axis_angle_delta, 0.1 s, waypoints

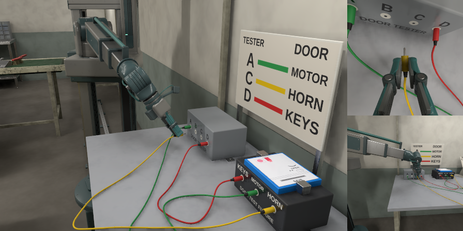R 594 436 77, 1 58 -82, 83 45 33, 11. Base. Camera 1537 462 487, -94 -4 -35, -4 100 0

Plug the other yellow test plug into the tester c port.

position: 0.0 3.4 -1.5; rotation: 0.12 -0.28 -0.95 8.7; gripper: 0.0
base: 0.0 0.0 0.0
